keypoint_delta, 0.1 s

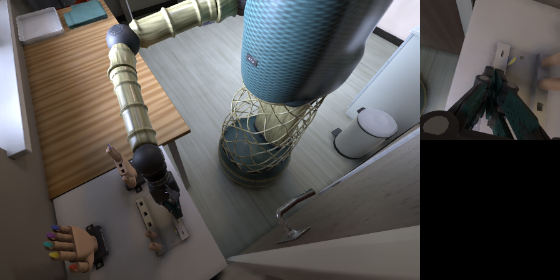R -133 705 145, 22 88 -41, -88 0 -48, 1. Base. Camera 759, -2 86 52, 100 2 0

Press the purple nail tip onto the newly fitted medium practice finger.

R500496500496499498504499502 B500500500
